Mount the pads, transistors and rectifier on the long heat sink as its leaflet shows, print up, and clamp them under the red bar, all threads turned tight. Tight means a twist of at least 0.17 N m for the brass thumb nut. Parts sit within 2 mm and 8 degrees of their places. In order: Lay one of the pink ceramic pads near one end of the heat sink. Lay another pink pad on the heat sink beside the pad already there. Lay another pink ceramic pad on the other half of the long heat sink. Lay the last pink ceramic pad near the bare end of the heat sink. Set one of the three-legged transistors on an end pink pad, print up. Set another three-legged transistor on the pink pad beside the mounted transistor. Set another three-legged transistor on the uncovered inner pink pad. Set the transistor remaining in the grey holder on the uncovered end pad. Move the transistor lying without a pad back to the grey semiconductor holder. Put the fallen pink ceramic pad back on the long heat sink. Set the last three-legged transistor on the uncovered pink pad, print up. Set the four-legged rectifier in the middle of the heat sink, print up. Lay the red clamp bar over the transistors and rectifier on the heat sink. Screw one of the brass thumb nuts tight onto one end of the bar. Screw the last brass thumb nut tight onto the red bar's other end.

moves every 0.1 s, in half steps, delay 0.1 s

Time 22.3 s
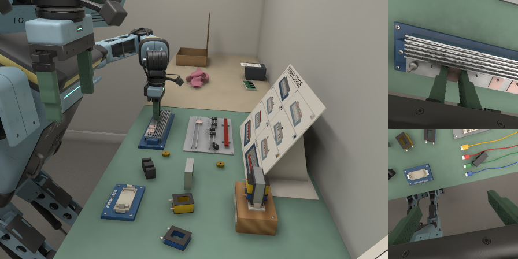C525 R449544370499600500494500400110e383516341 L462618528499600500493500400020e439560601

L500504500
hold
hold
L500500500500500500504
hold
L500498500
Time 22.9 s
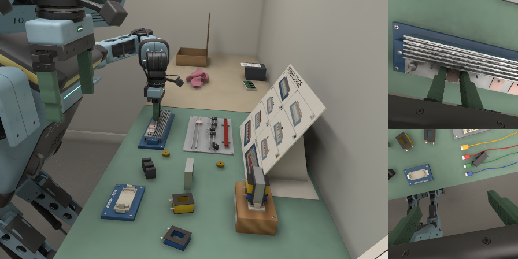C525 R449544370499600500494500400110e383516341 L462619528499600500493500400024e439560601

L500486500
L504472500
L525462503
L546460508500502500508e507478491
L558476509500504500500
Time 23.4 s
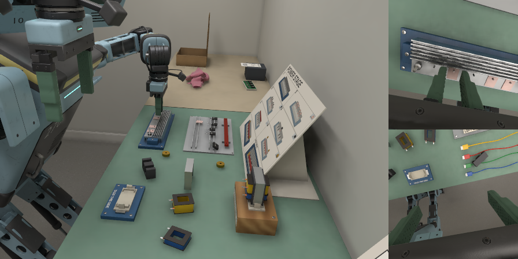C525 R449544370499600500494500400110e383516341 L465613528500600500493500400024e439558601

L558494509500504500500
L555504508500504500500
L555506508
L557504508500502500500
L558504509500504500500
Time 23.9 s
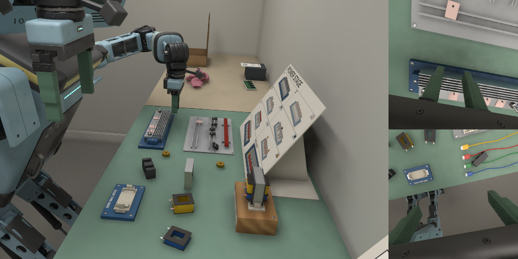C525 R449544370499600500494500400110e383516341 L481611530499600500490500401032e443557598

L555504508e518494484
L558506509499502498500
L571510511499504498500
L578518512502506499500
L552526507
